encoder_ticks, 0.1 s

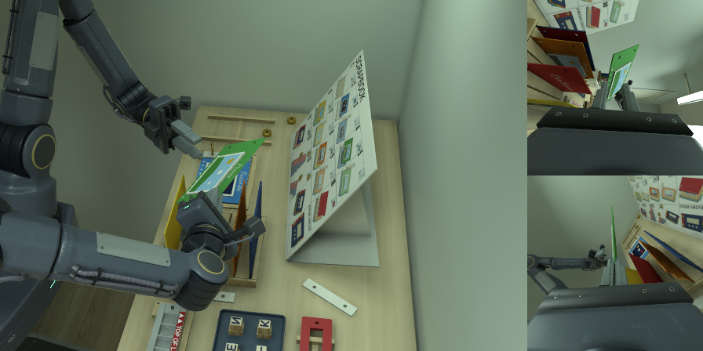R joints -20 53 -1 78 68 70 117, 484 167 233, -25 95 -19, 57 -2 -82, 1. L joints 87 16 29 132 82 74 -72, 379 323 202, 87 -50 0, 0 1 100, 26. Torso joints 465. Base. Camera 784 -551 966, -21 72 -66, 95 30 2
1820,2646,2035,2930,2819,2844,3383,1,3036,2231,2378,3552,2985,2891,1224,26,465,0,0,2048

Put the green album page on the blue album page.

1839,2652,2047,2961,2867,2834,3428,0,3035,2232,2379,3551,2986,2890,1224,26,465,0,0,2048
